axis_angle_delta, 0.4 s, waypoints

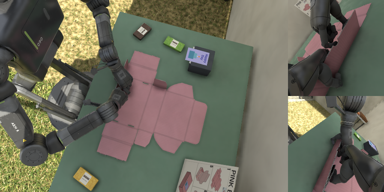R 348 -78 47, 0 0 -100, 1 100 0, 29, tips 15 17 107, 16 77 108, 6 44 74, -10 40 66, -21 39 60. L 343 20 -1, 1 0 -100, -83 55 -1, 29, tips 16 -16 107, 16 -77 107, 6 -44 74, -10 -40 66, -21 -39 60. Base. Camera 544 -383 1153, -7 32 -94, 96 29 3

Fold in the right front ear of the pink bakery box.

right position: 2.8 -2.4 0.1; rotation: -0.02 0.31 -0.95 1.6; gripper: 2.9; thumb: 0.1 0.0 0.0; index: 0.0 0.0 0.0; middle: 0.0 0.0 0.0; ring: 0.0 0.0 0.0; little: 0.0 0.0 0.0
left position: -0.3 0.2 -0.6; rotation: 0.63 0.78 0.00 1.2; gripper: 3.0; thumb: 0.0 0.0 0.0; index: -0.1 -0.1 0.2; middle: 0.0 0.0 0.0; ring: 0.0 0.0 0.0; little: 0.0 0.0 0.0
base: 0.0 0.0 0.0
